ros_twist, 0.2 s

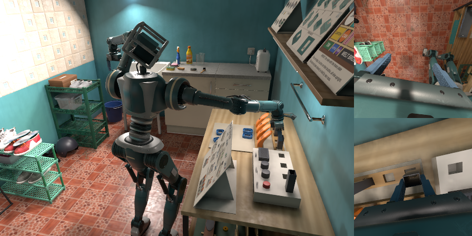R 362 -734 111, 6 -22 -97, -97 -26 0, 39. L 314 474 412, 0 0 -100, 0 -100 0, 110. Base. Camera -1070 -838 870, 79 45 -43, 49 -87 -3

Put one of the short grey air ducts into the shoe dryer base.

right_twist: {linear: {x: -0.143, y: -0.003, z: 0.109}, angular: {x: 0.00, y: 0.00, z: 0.00}}
right_gripper: {position: 0.029}
left_twist: {linear: {x: 0.000, y: 0.000, z: 0.000}, angular: {x: 0.00, y: 0.00, z: 0.00}}
left_gripper: {position: 0.110}
cmd_vel: {linear: {x: 0.000, y: 0.000}, angular: {z: 0.00}}
